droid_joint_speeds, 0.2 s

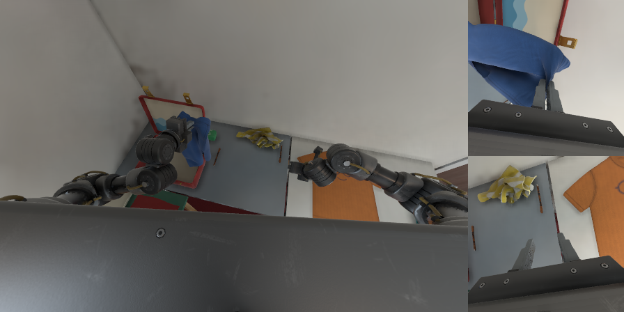R joints 34 47 -62 121 -69 -63 146, 431 -268 199, 47 1 -88, -14 -99 -8, 46. L joints 27 35 -71 139 75 -71 79, 504 193 391, 86 -18 -47, 46 -11 88, 5. Torso joints 944. Base. Head 3 61. Camera 116 3 862, 48 3 -88, 5 -100 0

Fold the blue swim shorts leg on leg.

[-0.02, 0.02, 0.01, 0.00, 0.07, 0.01, -0.07, 0.58, 0.41, 0.48, -0.47, -0.06, -0.56, 0.05, 1.16, 1.00, 0.001, 0.000, 0.000, 0.00, 0.00, 0.00]
